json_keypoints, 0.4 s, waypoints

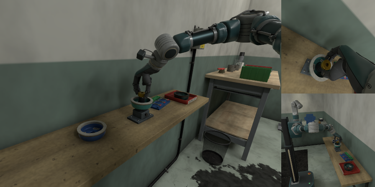R 566 -202 971, -1 -1 -100, 99 -14 -1, 37, tips 15 21 125, 24 72 125, 6 72 125, -10 41 63, -21 38 57. Base. Camera 166 260 1165, 63 -71 -31, -74 -67 5
{"arm": {"points": [567.5, -200.8, 1091.2, 537.7, -198.4, 971.6, 593.8, -206.3, 970.9], "thumb": [15.1, 20.6, 124.8], "index": [23.7, 72.3, 125.1], "middle": [6.4, 72.4, 125.3], "ring": [-9.9, 40.9, 62.6], "little": [-21.1, 38.3, 57.1]}, "base": [0.0, 0.0, 0.000]}

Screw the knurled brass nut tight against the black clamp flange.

{"arm": {"points": [568.0, -200.7, 1089.3, 541.3, -215.5, 969.9, 591.0, -188.2, 968.8], "thumb": [15.3, 20.8, 124.8], "index": [23.7, 72.4, 125.1], "middle": [6.4, 72.5, 125.3], "ring": [-9.9, 40.8, 65.8], "little": [-21.1, 38.3, 59.1]}, "base": [0.1, 0.0, 0.000]}
